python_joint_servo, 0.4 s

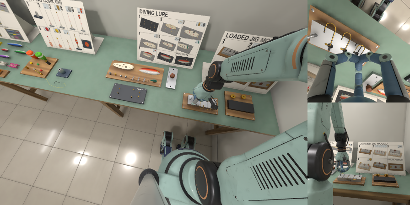R joints -5 5 132 -2 32 -83, 313 28 70, -1 0 -100, 0 100 0, 0, tips 0 -8 133, 7 4 133, -7 4 133. Torso joints 160. Base. Camera 36 222 624, 35 8 -93, 21 -98 0
arm.servo_j([-0.087, 0.087, 2.304, -0.037, 0.567, -1.453])
arm.gripper.move(0.000)
arm.move_thumb(0.000, -0.008, 0.133)
arm.move_index(0.007, 0.004, 0.133)
arm.move_middle(-0.007, 0.004, 0.133)
torso.move(0.160)
base.move(0.000, 0.000, 0.000)

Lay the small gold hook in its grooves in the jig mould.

arm.servo_j([-0.089, 0.149, 2.319, -0.042, 0.487, -1.474])
arm.move_thumb(0.000, -0.005, 0.130)
arm.move_index(0.002, 0.001, 0.129)
arm.move_middle(-0.001, 0.001, 0.129)
